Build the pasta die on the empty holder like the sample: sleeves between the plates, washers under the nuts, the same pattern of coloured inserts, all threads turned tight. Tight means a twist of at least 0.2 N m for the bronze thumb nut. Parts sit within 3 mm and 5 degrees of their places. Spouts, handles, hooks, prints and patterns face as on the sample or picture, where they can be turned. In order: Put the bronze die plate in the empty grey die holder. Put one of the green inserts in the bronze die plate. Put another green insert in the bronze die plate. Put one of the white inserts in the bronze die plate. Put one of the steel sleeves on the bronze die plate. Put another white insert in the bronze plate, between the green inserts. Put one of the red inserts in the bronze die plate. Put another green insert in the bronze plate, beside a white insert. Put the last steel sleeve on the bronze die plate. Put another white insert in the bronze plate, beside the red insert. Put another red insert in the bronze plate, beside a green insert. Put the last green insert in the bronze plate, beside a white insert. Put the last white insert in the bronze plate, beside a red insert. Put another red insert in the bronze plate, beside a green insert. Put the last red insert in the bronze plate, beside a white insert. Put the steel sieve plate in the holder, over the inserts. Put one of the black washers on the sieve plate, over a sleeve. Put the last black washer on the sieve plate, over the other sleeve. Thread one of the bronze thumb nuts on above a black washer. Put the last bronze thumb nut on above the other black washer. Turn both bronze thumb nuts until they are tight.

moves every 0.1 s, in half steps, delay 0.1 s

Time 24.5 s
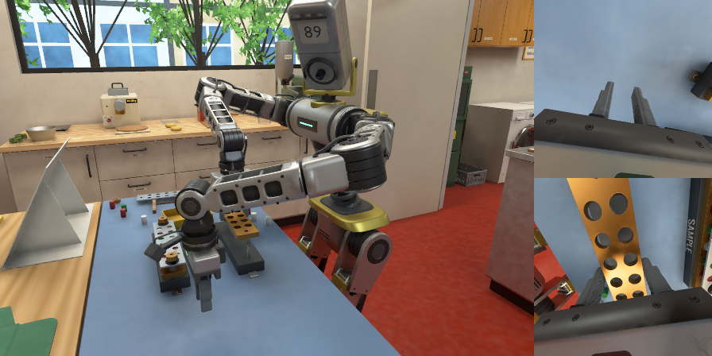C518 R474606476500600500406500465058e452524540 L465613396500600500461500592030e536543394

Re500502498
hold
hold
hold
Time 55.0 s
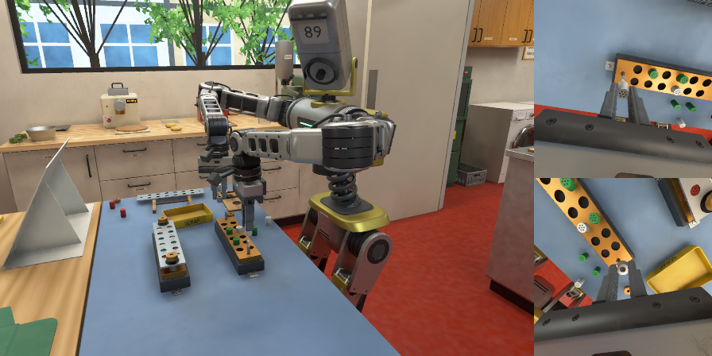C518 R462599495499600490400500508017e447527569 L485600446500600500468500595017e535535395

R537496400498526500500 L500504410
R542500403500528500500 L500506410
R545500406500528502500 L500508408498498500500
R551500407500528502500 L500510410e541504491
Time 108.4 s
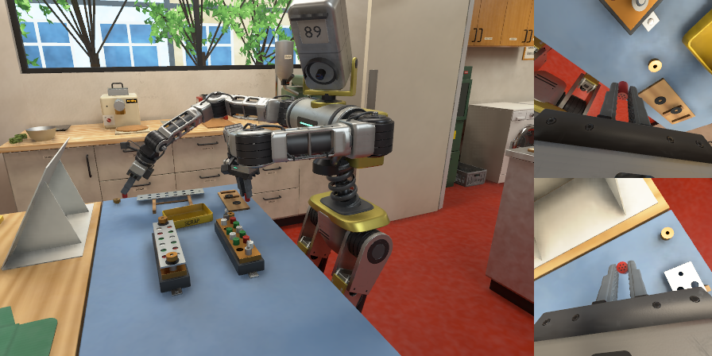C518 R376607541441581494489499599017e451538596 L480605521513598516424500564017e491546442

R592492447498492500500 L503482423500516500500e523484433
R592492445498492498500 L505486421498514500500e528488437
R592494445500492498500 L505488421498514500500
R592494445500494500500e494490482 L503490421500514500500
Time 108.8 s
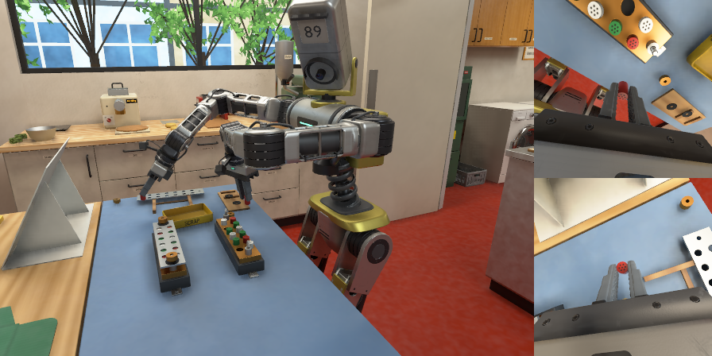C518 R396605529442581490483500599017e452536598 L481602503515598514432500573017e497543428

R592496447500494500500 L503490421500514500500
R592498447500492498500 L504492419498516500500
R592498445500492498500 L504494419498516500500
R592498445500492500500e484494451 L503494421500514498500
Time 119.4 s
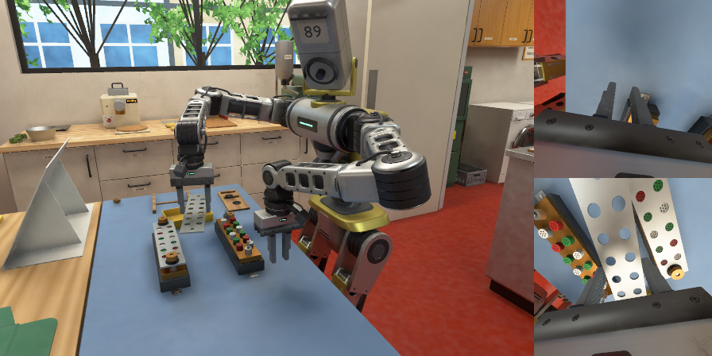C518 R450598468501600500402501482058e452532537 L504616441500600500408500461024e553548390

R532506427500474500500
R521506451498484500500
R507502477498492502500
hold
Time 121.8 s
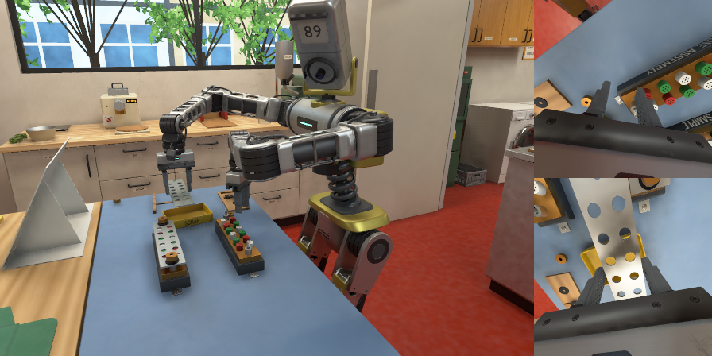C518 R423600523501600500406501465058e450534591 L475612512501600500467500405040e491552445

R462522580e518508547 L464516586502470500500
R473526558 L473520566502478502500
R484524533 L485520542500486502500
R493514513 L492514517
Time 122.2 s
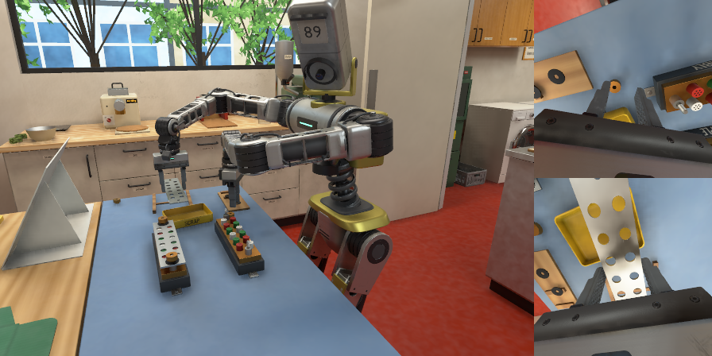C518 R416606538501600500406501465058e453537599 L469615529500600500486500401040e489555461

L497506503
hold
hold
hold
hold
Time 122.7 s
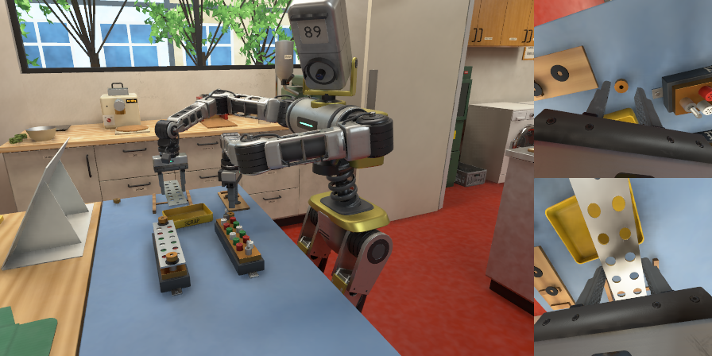C518 R415607539501600500406500465058e453537599 L468617530500600500488500401040e489556462

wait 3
L494512501
L489526502
L487538503
L487542501
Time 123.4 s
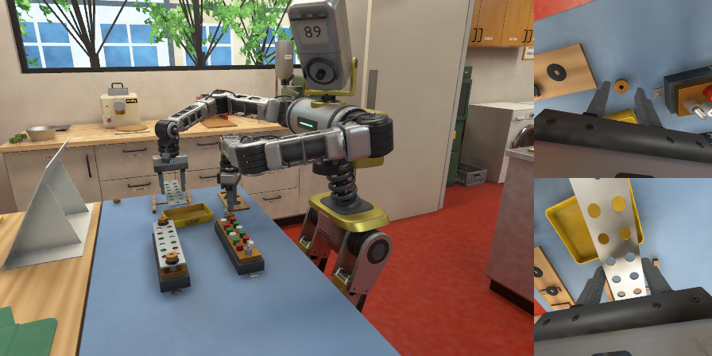C518 R415607539501600500406500465058e453537599 L466620531500600500488500401040e489558463

L494536501502498500500
L498524500
L500512500
hold
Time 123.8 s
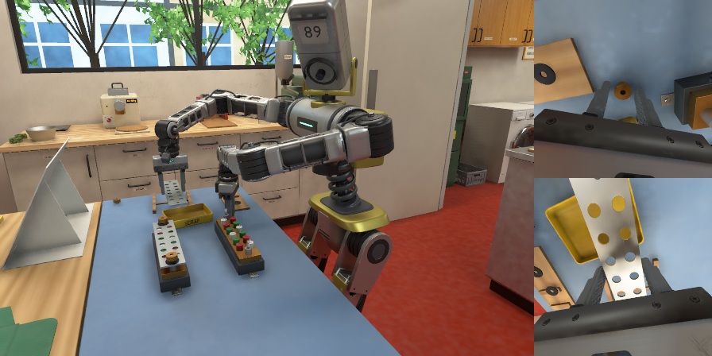C518 R415607539501600500406500465058e453537599 L465627531500600501489501401040e490561464

hold
hold
L500500500500500500460
hold
hold
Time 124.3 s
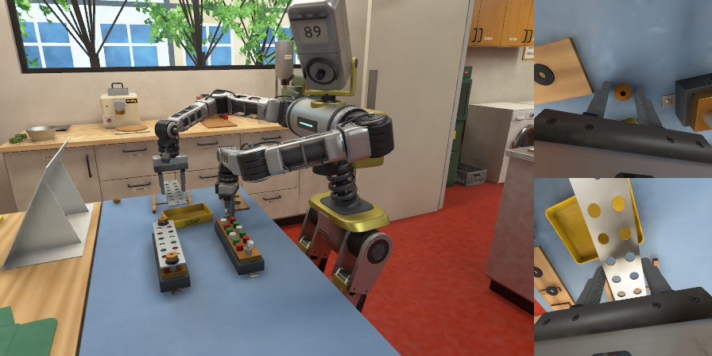C518 R415607539501600500406500465058e453537599 L465628531500600501489501401025e490561464

hold
L502496500
L502492500
L500482500
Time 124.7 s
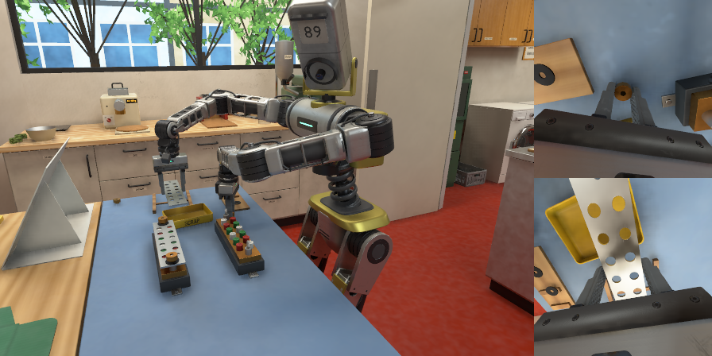C518 R415607539501600500406500465058e453537599 L465627531500600501489501401025e490561464

L500468498
L503452488500498500500
L508440471500494500500
L518438447500488500500
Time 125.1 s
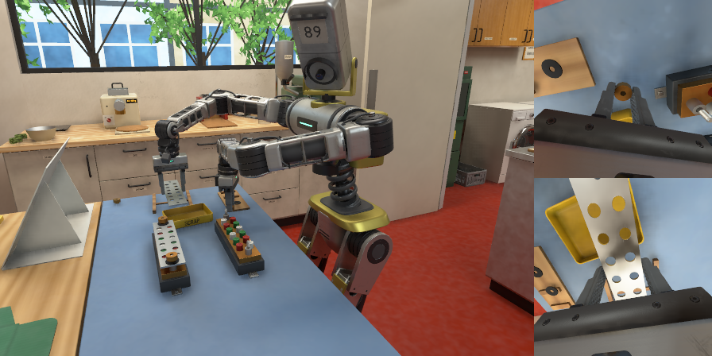C518 R415607539501600500406500465058e453537599 L466617528500600501491501400025e489556459

L526446422498482500500
L531458406498478500500
L534468401500476498500
R508494492 L535474399500476498500
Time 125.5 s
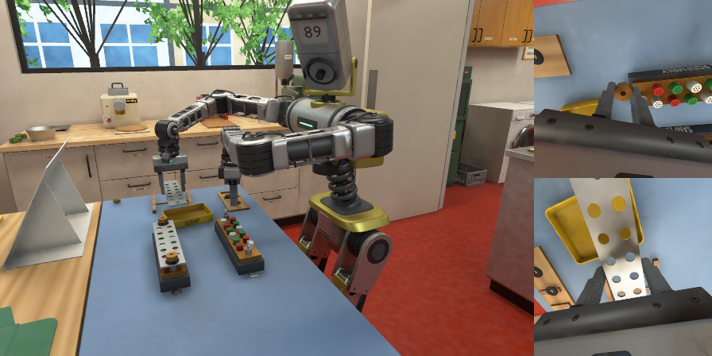C518 R415607539501600500406500465058e453537599 L472607509499600501506501400025e493550439

R521486478 L539480400498476498500
R540482460 L541482398498476500500
R556484443 L541484398500476500500
R566488433 L543488399500476498500
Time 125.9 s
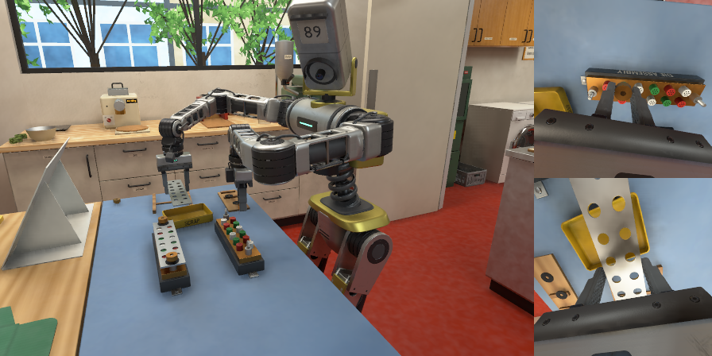C518 R423605531500600500406500465058e451536596 L481603486499600501525501403025e504548418

R569490429 L545490399498476498500
R569492429e485486449 L546492402498476500500
R569492429e485486446 L548492402500476500500
R567494429e487488440 L548494402500476498500
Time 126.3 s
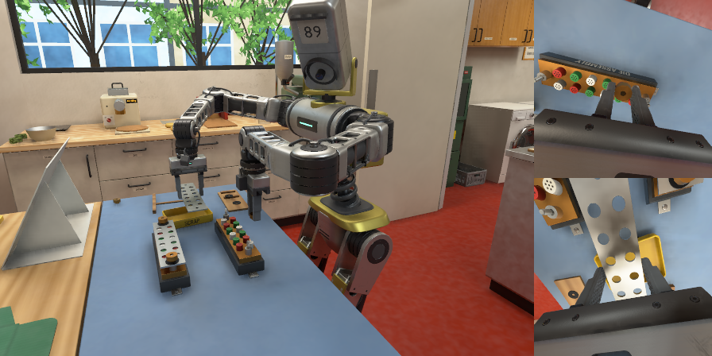C518 R439603515500600500406500465058e448533585 L491601464499600501542501409025e524547400

R567496429e488492434 L548494402498476498500
R569496429e491492430 L550496403498476500500
R569496429e494496425 L552498405500476500500
R569498429e499496422 L554498405500476500500
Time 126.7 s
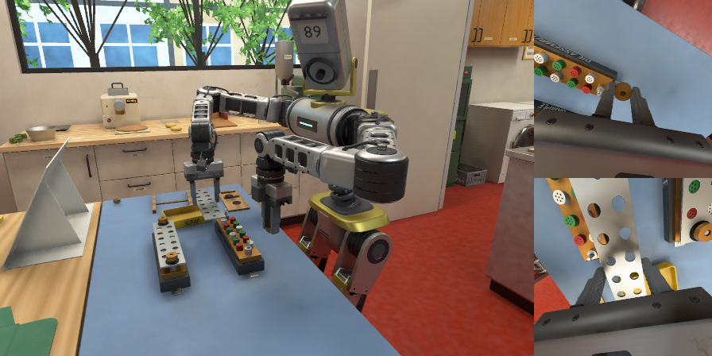C518 R454603499500600500406500465058e446532569 L502600443499600501558501419025e552546390

R567502431e504498419 L556500406498476500500
R567504431e508500418 L558502406498474500500
R569506431 L560504407500476498500
R558510441 L551506419500480498500
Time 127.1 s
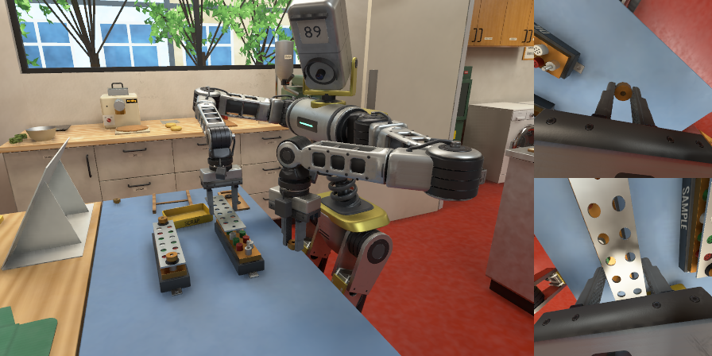C518 R469604483500600500406501465058e447532550 L515600422500600501572501431025e580545391

R540514458 L537508443498484500500
R521512478 L521508468498490500500
R508506493 L509504488
hold
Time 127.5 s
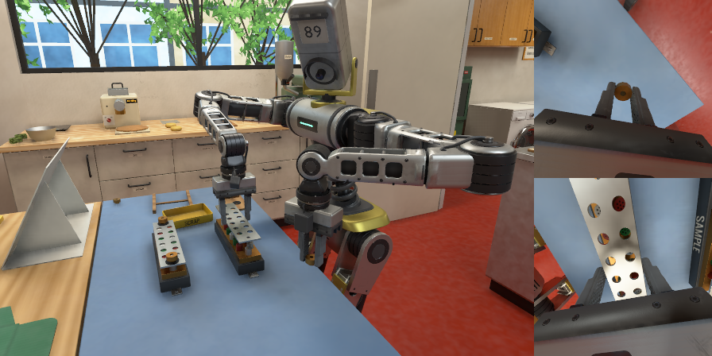C518 R475607477501600500406500465058e449534542 L520602413500600500578500437025e590544394

hold
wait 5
R500500502
hold
R500502500
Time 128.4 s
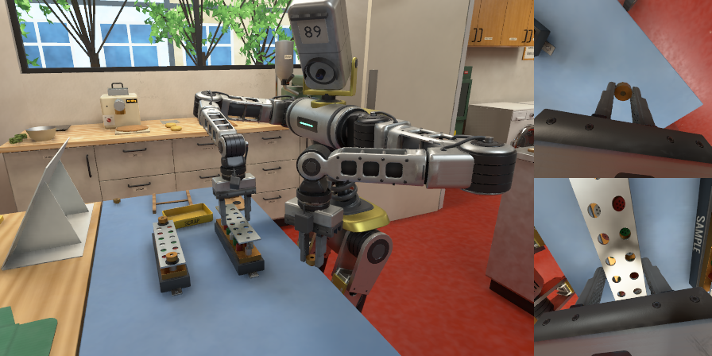C518 R475608477501600500406500465058e449534542 L520602413500600500578500437025e590544394

R500504500
R500508500
R500512500
R500514500
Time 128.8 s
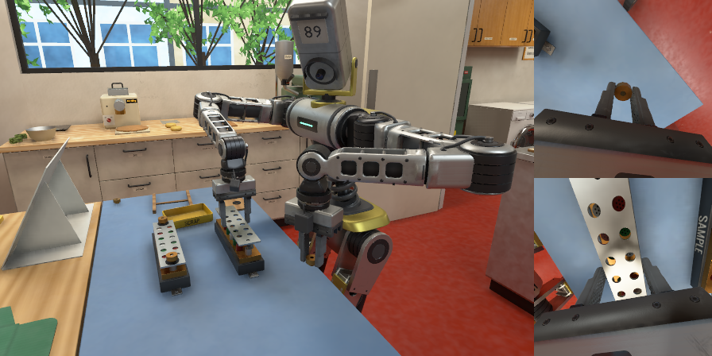C518 R474610477501600500406500465058e449535542 L520602413500600500578500437025e590544394

R500512500
R500512500
R500512500
R500508500
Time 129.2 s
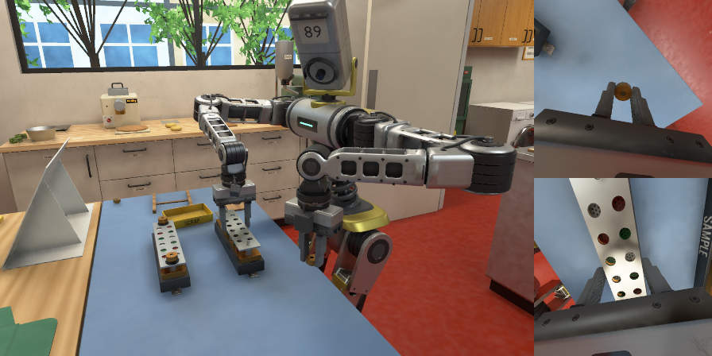C518 R474613477500600500406500465058e449537541 L520602413500600500578500437025e590544394

hold
hold
R502496500
R502492500
R500492500498502500500
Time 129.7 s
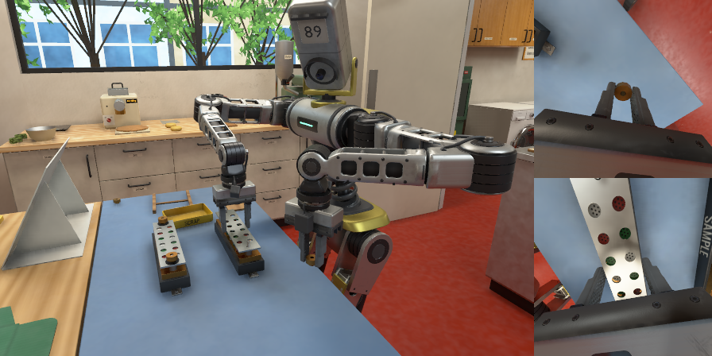C518 R475613477501600500406500465058e449537542 L520602413500600500578500437025e590544394

R500496500496502499500
R500500500
R500502500
R500502500
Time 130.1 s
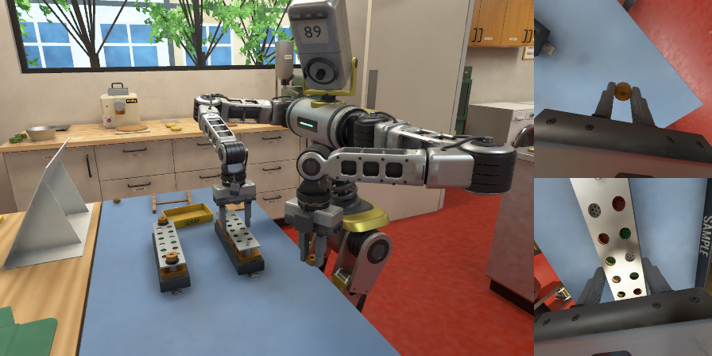C518 R475613477501600498406500466058e449537543 L520602413500600500578500437025e590544394

R500504502
hold
hold
R500496502
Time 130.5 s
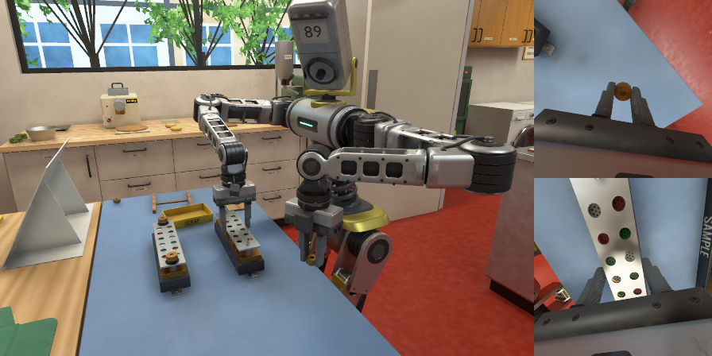C518 R475613477501600497406500466058e449537543 L520602413500600500578500437025e590544394

R502492502
hold
R500496500502500500500
R500498500502500500500
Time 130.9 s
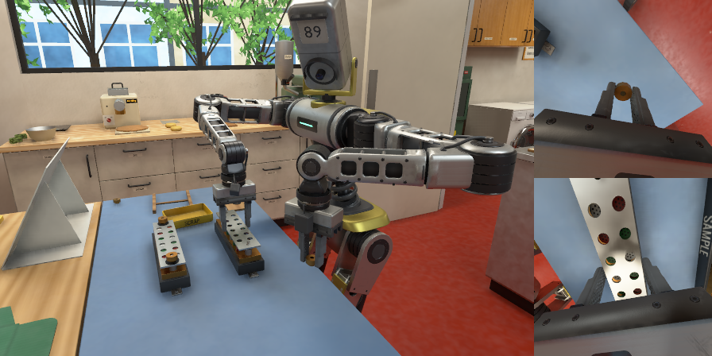C518 R475612477501600498406500465058e449537543 L520602413500600500578500437025e590544394

R500500500
R500504500
R500506500
hold
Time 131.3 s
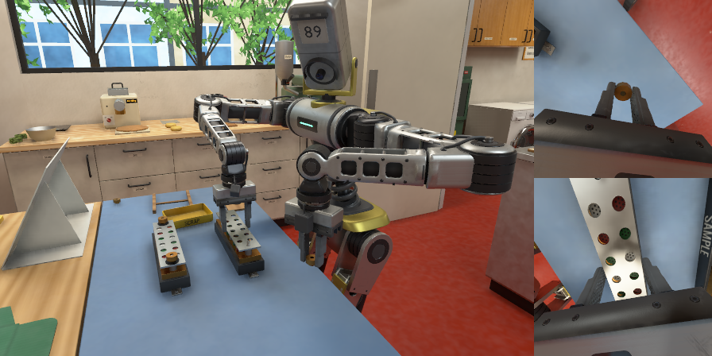C518 R475613477501600499406500465058e449538542 L520602413500600500578500437025e590544394

hold
R500502500500500500510
hold
hold
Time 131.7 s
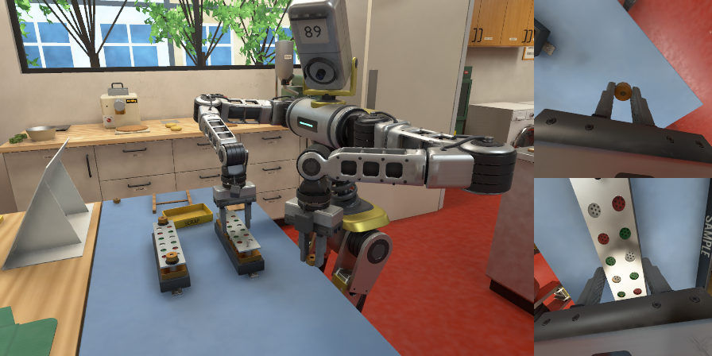C518 R475614477500600499406500465068e449538542 L520602413500600500578500437025e590544394

hold
R500496500
R500488500
R500480500
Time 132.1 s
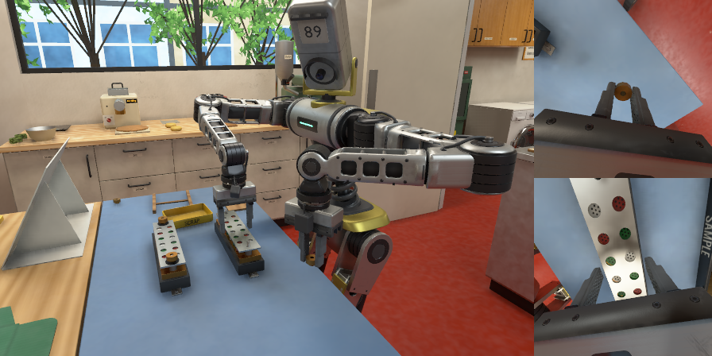C518 R475613477501600499406500465068e449537542 L520602413500600500578500437025e590544394

R500472500
R490472516
R476478544
R463486567500498500500
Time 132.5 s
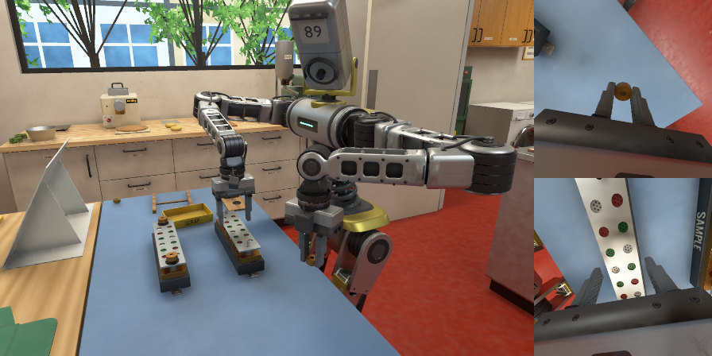C518 R472607482500600499406500465068e448534548 L520602413500600500578500437025e590544394

R457492583e486486589
R458496589e493486597
R461496592
R467498595502498500500
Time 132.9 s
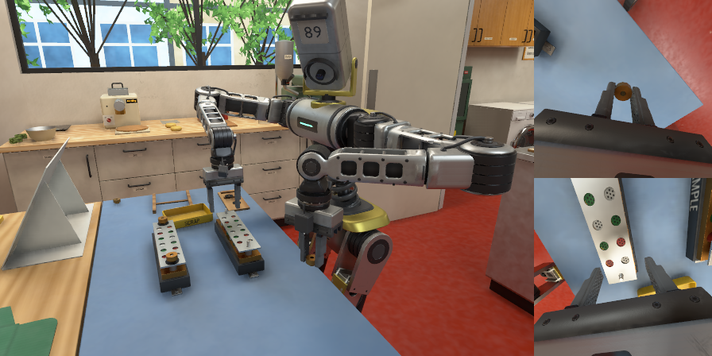C518 R463606501500600499407500464068e446532569 L520602413500600500578500437025e590545394

R471500596
R476502597
R480502598500498500500
R484502599e541504603
